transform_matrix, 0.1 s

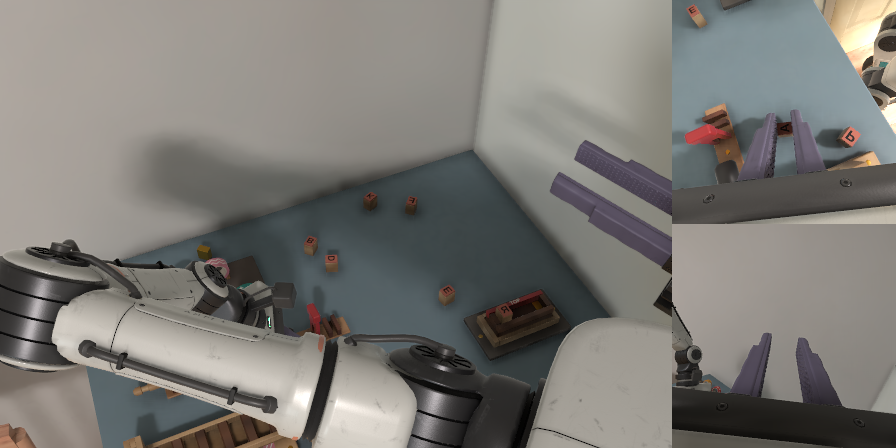R 321 191 458, 25 96 14, 93 -28 23, 32. L 260 445 30, 29 -48 -83, -85 -52 0, 19. Camera -224 171 938, 61 31 -73, 42 -91 -4
right matrix: -0.263 0.931 0.252 0.321 -0.072 -0.279 0.957 0.191 0.962 0.234 0.140 0.458; gripper: 0.032
left matrix: 0.436 -0.852 0.291 0.260 -0.706 -0.524 -0.476 0.445 0.558 0.002 -0.830 0.030; gripper: 0.019

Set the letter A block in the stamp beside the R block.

right matrix: -0.263 0.931 0.252 0.321 -0.072 -0.280 0.957 0.191 0.962 0.234 0.140 0.458; gripper: 0.033
left matrix: 0.436 -0.852 0.291 0.260 -0.706 -0.524 -0.476 0.445 0.558 0.002 -0.830 0.040; gripper: 0.008
